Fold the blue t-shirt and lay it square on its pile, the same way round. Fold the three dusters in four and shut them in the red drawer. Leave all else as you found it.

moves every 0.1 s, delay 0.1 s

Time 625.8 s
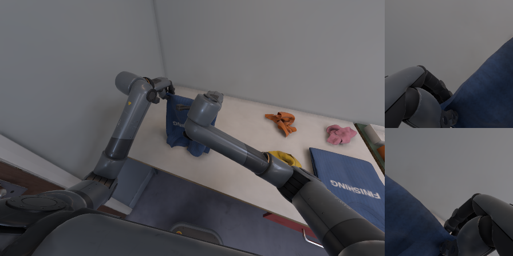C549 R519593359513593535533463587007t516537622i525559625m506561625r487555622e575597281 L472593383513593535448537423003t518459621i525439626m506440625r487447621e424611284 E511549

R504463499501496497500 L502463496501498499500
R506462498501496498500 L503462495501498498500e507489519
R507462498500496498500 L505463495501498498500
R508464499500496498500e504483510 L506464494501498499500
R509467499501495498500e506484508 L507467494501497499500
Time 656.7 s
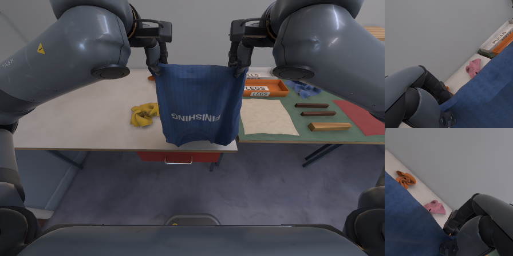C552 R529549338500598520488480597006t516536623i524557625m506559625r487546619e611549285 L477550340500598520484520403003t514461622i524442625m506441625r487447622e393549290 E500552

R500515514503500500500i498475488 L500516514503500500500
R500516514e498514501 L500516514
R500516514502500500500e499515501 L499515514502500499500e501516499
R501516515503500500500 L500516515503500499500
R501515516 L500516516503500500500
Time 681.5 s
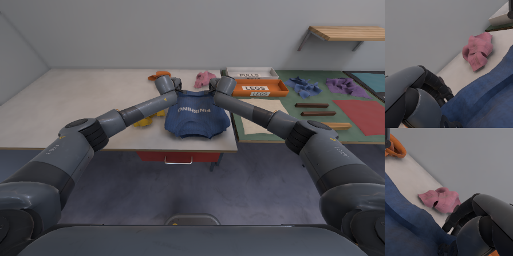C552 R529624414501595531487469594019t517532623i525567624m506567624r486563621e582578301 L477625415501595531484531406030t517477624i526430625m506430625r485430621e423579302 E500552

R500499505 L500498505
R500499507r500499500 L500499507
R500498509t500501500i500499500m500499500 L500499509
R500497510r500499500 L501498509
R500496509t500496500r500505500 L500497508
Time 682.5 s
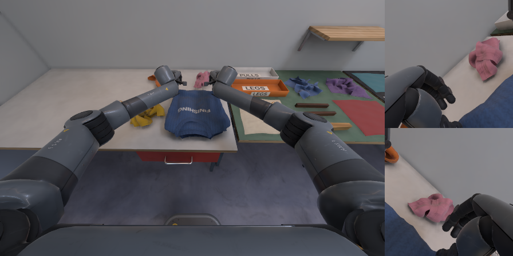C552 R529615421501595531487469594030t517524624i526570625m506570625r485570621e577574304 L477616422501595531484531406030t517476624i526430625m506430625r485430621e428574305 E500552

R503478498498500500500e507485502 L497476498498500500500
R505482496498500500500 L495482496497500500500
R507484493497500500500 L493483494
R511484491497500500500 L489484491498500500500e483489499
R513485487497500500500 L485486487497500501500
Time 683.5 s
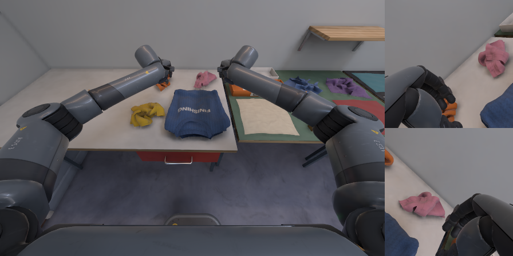C552 R542598409500597523488478597030t517524624i526570625m506570625r485570621e593564299 L464599411501597523484523404030t517476624i526430625m506430625r485430621e411565302 E500552

L489498490
R502500498499500500500
hold
hold
hold
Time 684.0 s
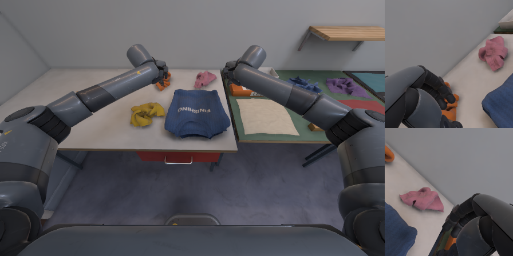C552 R545598405500598521488479597030t517524624i526570625m506570625r485570621e599564295 L460598407501598521484521403030t517476624i526430625m506430625r485430621e405564298 E500552

R505501482499499500500e514496489 L496502481499501501500
R510504464498498500500e527495477 L492504464498502501500
R512505455498498500500e530495472 L489505456498503500500
R511505455498498500500 L490504456498503500500
R512506457497498499500 L490506457498502501500
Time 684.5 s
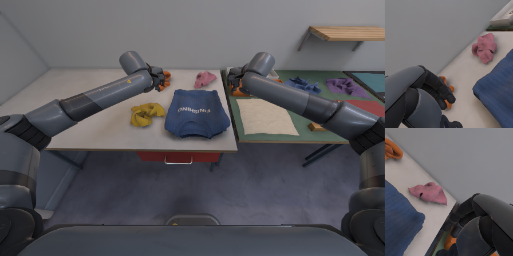C552 R550600389500598519485482597030t517524624i526570625m506570625r485570621e610562285 L456600391501598518481518404030t517476624i526430625m506430625r485430621e393565289 E500552

R512506458497497499500 L490506458497502501500e475492473
R511506457497497500500 L490506458497502500500e476487472
R511506456497498500500 L490505457497503500500e478487471
R511505456497498500500 L490506457497503501500
R511505457497498499500 L489506457497502501500
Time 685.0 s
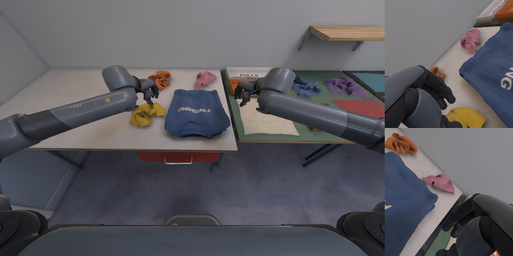C552 R555603368500599514481486597030t517524624i526570625m506570625r485570621e620556271 L452603370501599514477514404030t517476624i526430625m506430625r485430621e383560276 E500552

R511506457497497499500 L490506458497502500500
R512506457497497500500 L490506458497503500500
R512506457497498500500 L490506457497503501500
R510506460497498500500 L491506460
R506504475 L495504476498501500500
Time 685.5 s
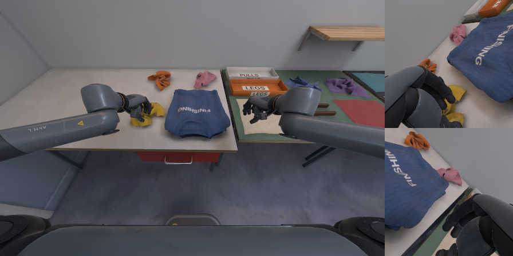C552 R562606342500600510477491597030t517524624i526570625m506570625r485570621e626537248 L446606345500599510473510404030t517476624i526430625m506430625r485430621e374547255 E500552

L498502492
R500501501
R500501502
hold
hold
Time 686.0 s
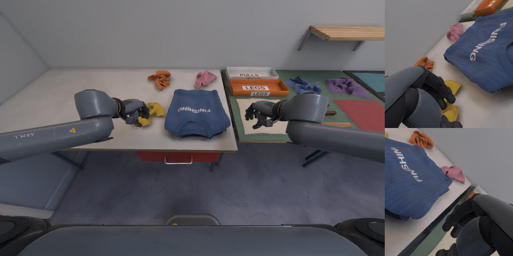C552 R563607340500600509476492597030t517524624i526570625m506570625r485570621e625534245 L445607342501600509472508404030t517476624i526430625m506430625r485430621e373545252 E500552

hold
R501500501
hold
hold
hold
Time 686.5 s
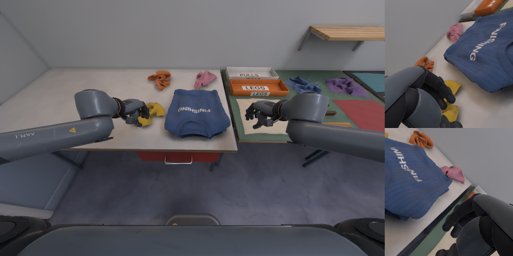C552 R563606340500600509476492597030t517524624i526570625m506570625r485570621e625534246 L445607343501600509472508404030t517476624i526430625m506430625r485430621e373545253 E500552

R500500502501492501500t500504500i500497500m500497500r500498500 L502500502501508499500t500497500i500502500m500503500r500502500
R499501505502484502500t500506500i499495500m500495500r500495500 L504501505502516498500t500495500i500505500m500505500r500504500
R500502506502482502500t500506500i499495500m500495500 L505502506502518498500m500505500r500504500
R500502506502482502500t500505500i499494500m500495500r500495500 L505502506502518497500t500496500i500505500m500505500r500504500
R499503507502482503500t500504499i500497499m500498499r500496500 L505503505502519497500t499500500i500501500m500501500r500504500
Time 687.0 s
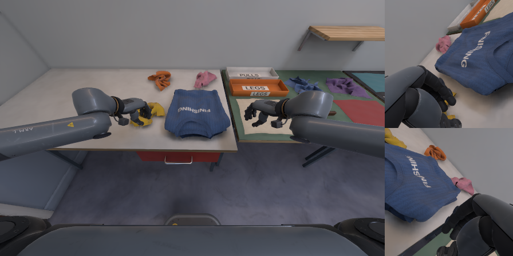C552 R563607342495599511456488589020t517529624i525565625m506565625r486565621e625533245 L447608345505599510453512413021t517472624i525435625m506435625r486434621e373544253 E500552

R499504507503482503500t501513496i499492497m500496498 L504504505502519497500t500491498i500505499m500503499
R499505507503482502500t500502500i500498500m500499500r500499500 L504504506502518497500t500498500i500502500m500502500
R499505507502481502500t501506499i500496500m500497500 L504505505502518497500t501495499i500503500m500502500r500501500e503499511
R498506508502481502500t501510496i499494498m500496499 L505506505502519497500t501488496i499507498m500504499
R497506508502481503500t500495501i500503500m500501500 L505506505502519497500t500501500i500499500m500499500
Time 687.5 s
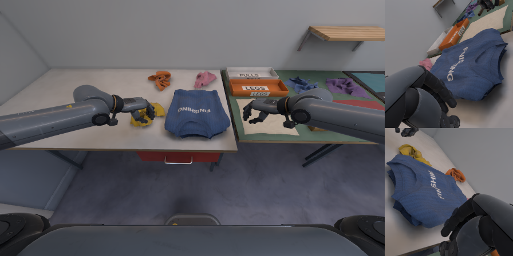C552 R562610346486598512430482569005t517538622i525558624m506561624r486562621e625537249 L450610348515598512427519434010t517466623i525439624m506438624r486437621e374545256 E500552

R497507508502481503500i500506502m500502501e499517517 L505507505502519497500t499505502m500499501
R497506508503482503500 L505506505502519497500
R497507508503482502500 L505507505502519497500
R498509508502482502500 L504508505502518497500t500501500m500500499
R498513510501483503500 L504512505502517496500
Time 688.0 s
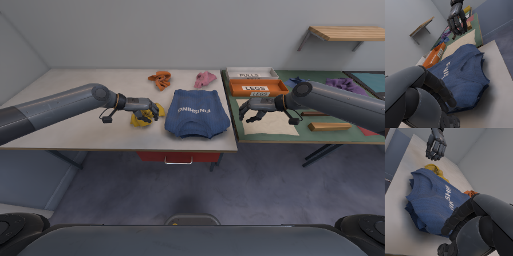C552 R560614351477597510411475538014t517532623i525563625m506562625r486562621e624550261 L453615351524597508409525466014t517468624i525438624m506438625r486438621e377555265 E500552

R498518512501485504500 L504517506501515496500
R497523513501486504500 L504523507501514496500
R497525513501486503500 L503525506501514496500
R496523511501486503500 L503522505501514496500e515520518
R494517508501488503500 L504517504501513497500
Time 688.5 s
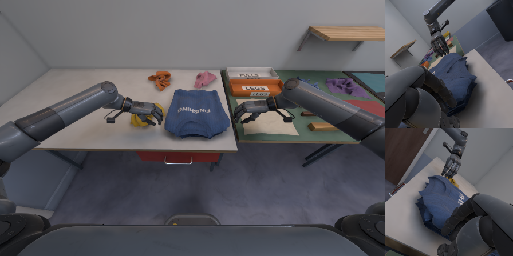C552 R558624357468595504406468514014t517532623i525563625m506562625r486562621e619564271 L455625354532595503406532490014t517468624i525438624m506438624r486438621e382567273 E500552

R493510505500493502500 L505509503500508498500
R492504503 L506504501
R490501501 L506501501
R490500501 L506501500
R489501502 L507501501
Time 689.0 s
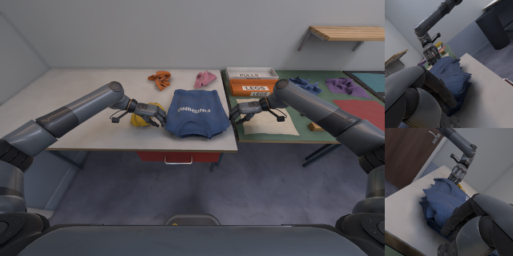C552 R553628359466594501406466505014t517532623i525563625m506562625r486562621e613570278 L458629355535594500406535499014t517468624i525438624m506438624r486438621e387572278 E500552

R489501502e498499503 L508501501
R488501501e498498504 L508500500
R488500500 L508500499
R486500499 L509500499
R486500499 L509501499
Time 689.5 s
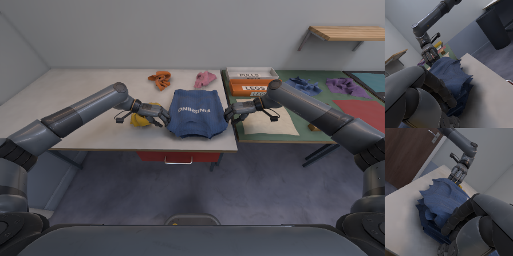C552 R547629360466594502406466506014t517532623i525562625m506562625r486562621e612570280 L462629355534594500406534499014t517468624i525438624m506438624r486438621e388573279 E500552

R485501498 L510501498
R485500497 L510500497
R490500498
hold
L500500500
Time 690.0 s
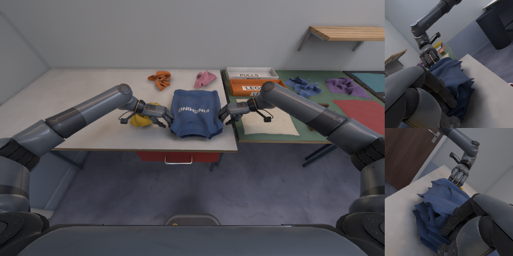C552 R541629359466594502406466506014t517532623i525562625m506562625r486562621e611571280 L466629354535594500406535499014t517468624i525438624m506438624r486438621e389573280 E500552

Rm500501500
hold
hold
L500500500
R500501500 L500501501
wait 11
Rm500500501
hold
hold
hold
hold
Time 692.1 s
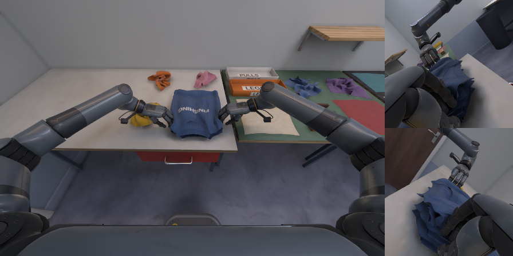C552 R541629359466594502406466506014t517532623i525562625m506562624r486562621e611571280 L466630355535594500406535499014t517468624i525438624m506438624r486438621e389573280 E500552

Rm500501500
hold
Rm500501499
hold
hold
hold
hold
hold
hold
Rm500500501
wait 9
Rm500500499
R509498500 L491499500
R526496499 L477496501
R533493498500502499500 L472493500500497501500
R527490496499508497500e514484485 L478489498500492503500e485484487
R518486495499512496500e516478483 L485487497499488504500
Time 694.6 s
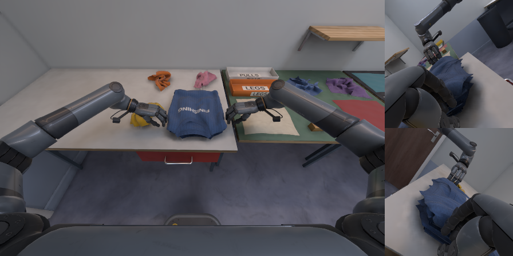C552 R552626358468595503406468511014t517532623i525562625m506562624r486562621e615568276 L456627354533595502406533493014t517468624i525438624m506438624r486438621e385570276 E500552

R513483494499513496500 L488483497499487505500
R511481495499513496500 L490481497498487505500
R509480495498513495500 L492480497498487505500
R507479495498512496500 L493480498499487505500
R506480495499512496500 L494480497499488504500
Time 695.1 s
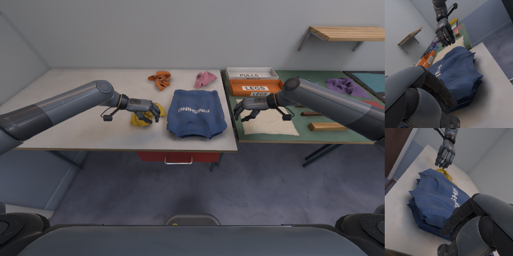C552 R558618356476597507408475532014t517532623i525562625m506562624r486562621e621558268 L451618353524597506407525472014t517468624i525438624m506438624r486438621e379560270 E500552

R506482496499513496500 L494482498499488504500
R506484496499513496500 L494484499499487505500
R506486496498513496500 L493487499499486504500
R505488496498513497500 L493489499499486503500
R505491496498514498500 L493491500498486502500
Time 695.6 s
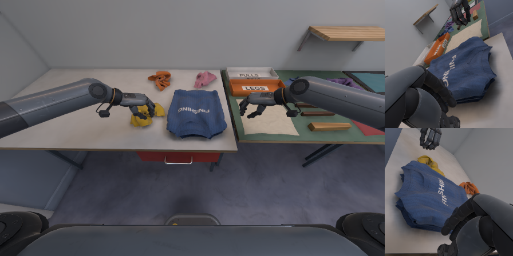C552 R561609354485599509417483554014t517532623i525562625m506562624r486562621e624546260 L447609353515598509415517450014t517468624i525438624m506438624r486438621e376549263 E500552

R505491497498514498500 L493492500498486502500
R505492497498514498500 L492492500498486502500
R505492496499514499500 L493492500499486502500
R504493496499514499500 L494493500499486502500
R504494496498514498500 L494493501499486502500
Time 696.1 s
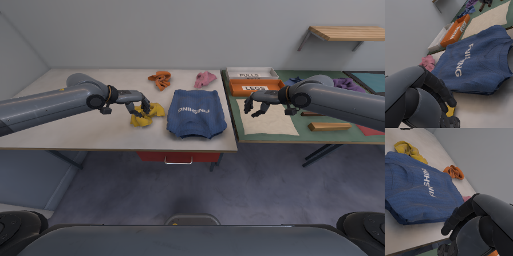C552 R564604352491599509434487574014t517532623i525562625m506562624r486562621e625538254 L443605353509599509431513429014t517468624i525438624m506438624r486438621e375543258 E500552

R503495497498514498500 L494495501499486501500
R502496497498514499500 L494496501498485501500
R501497497499511499500 L495498501498489501500
L498499501500495501500
L500500500
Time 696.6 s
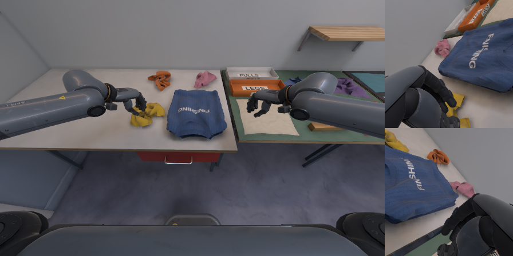C552 R566602350496600508452491587014t517532623i525562625m506562624r486562621e625535251 L440602353505600508448509415014t517468624i525438624m506438624r486438621e375541256 E500552

hold
hold
B500500502
B500500506
B500500512
B500500520
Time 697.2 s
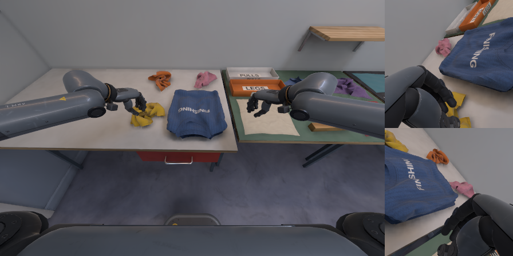C552 R566602350496600508452491587014t517532623i525562625m506562624r486562621e625535251 L440603353505600508448509415014t517468624i525438624m506438624r486438621e374541255 E500552

B501500527
R499500501 L498500500 B501500533
R499500501 B501500538
L499500499500499500500 B501500543
B501500548
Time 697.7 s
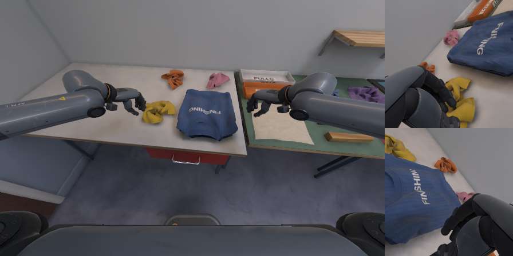C552 R565602351496600508452491587014t517532623i525562625m506562624r486562621e625536251 L440603353505600508448509415014t517468624i525438624m506438624r486438621e374541256 E500552

R499499500 B501500553
B501500559
R499500500 B502500564
L499500500 B502500568
B501500571
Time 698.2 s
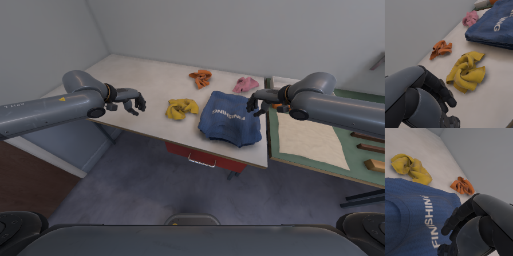C552 R565602351496600508452491587014t517532623i525562625m506562624r486562621e625536251 L440602353505600508449509415014t517468624i525438624m506438624r486438621e374541256 E500552

B501500575
B502500578
B502500581
R499500501 B502500583
B502500585
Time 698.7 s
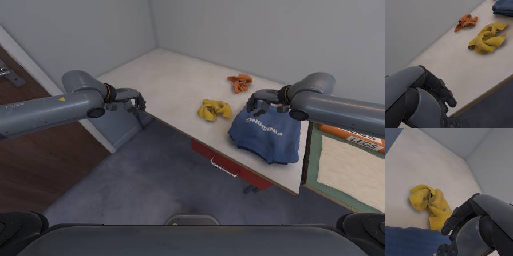C552 R565602351496600508452491587014t517532623i525562625m506562624r486562621e625536251 L440602353505600508449509415014t517468624i525438624m506438624r486438621e374541255 E500552

B502500587
B502500587
B502500587
B502500586
B502500586
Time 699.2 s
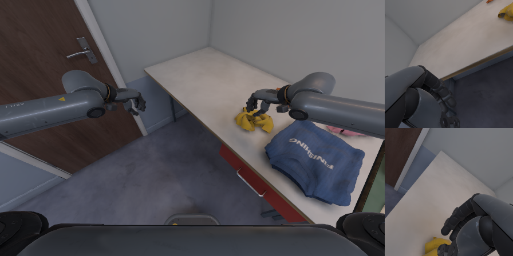C552 R565602351496600508452491587014t517532623i525562625m506562624r486562621e625536251 L440603353505600508449509415014t517468624i525438624m506438624r486438621e375541255 E500552

B502500585
B502500582
B502500580
B502500577
B501500574
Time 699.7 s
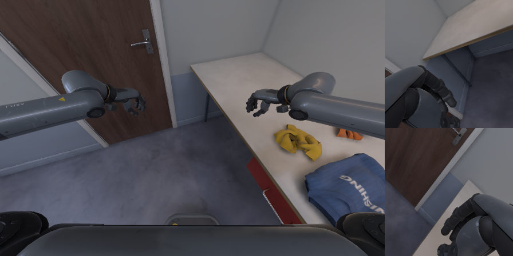C552 R565602351496600508452491587014t517532623i525562625m506562624r486562621e625536251 L440603353505600508449509415014t517468624i525438624m506438624r486438621e375541255 E500552

B501500570
R501500499 B502500567
B502500562
B501500557
B501500551
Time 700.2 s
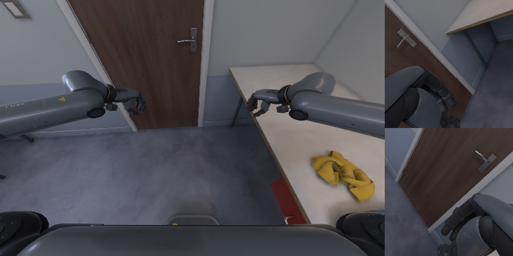C552 R565602351496600508452491587014t517532623i525562625m506562624r486562621e625536251 L440603353505600508449509415014t517468624i525438624m506438624r486438621e375541255 E500552

R501499499 B501500546
B501500540
L501500500 B501500535
B501500528
B501500522
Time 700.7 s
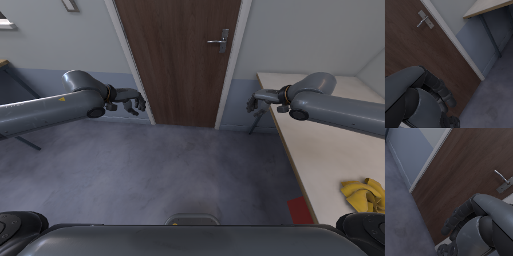C552 R565602351496600508452491587014t517532623i525562625m506562624r486562621e625536252 L440603353505600508449509415014t517468624i525438624m506438624r486438621e374541254 E500552

R501500499 L501500500 B500500516
B500500510
R501500499 L501499500 B501500504
B506500500
B515500499
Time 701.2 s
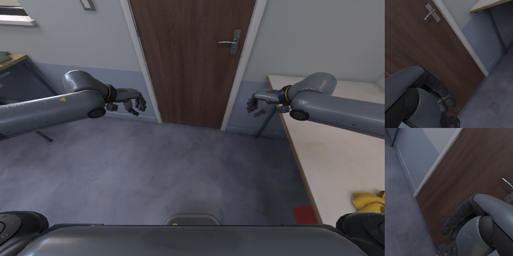C552 R566602350496600508452491587014t517532623i525562625m506562624r486562621e625536251 L440602353505600508449510415014t517468624i525438624m506438624r486438621e375541256 E500552

B525500499
B535500499
B543500499
B551500499
B557500499
